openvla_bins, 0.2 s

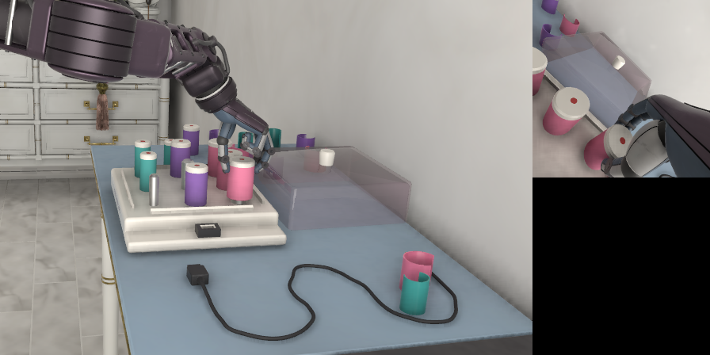R -38 -19 1112, -8 95 30, 93 -4 35, 35, tips 13 14 104, 20 62 105, 6 62 105, -8 36 47, -18 35 42. Base. Camera 418, 7 -95 -30

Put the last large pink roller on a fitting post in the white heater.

128 133 130 128 128 128 63 128 128 128 128 128 128 128 128 128 128 128 128 128 128 128 128 128 128
